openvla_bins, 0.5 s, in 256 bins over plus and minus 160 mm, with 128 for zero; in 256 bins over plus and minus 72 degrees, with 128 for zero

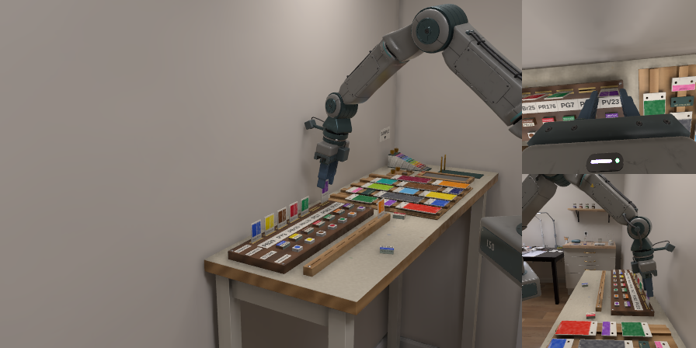R 183 22 1588, -15 92 36, 57 -22 79, 39. Base. Camera 491, -2 -97 -25

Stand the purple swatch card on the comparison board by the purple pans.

128 136 130 129 128 129 80 128 128 128
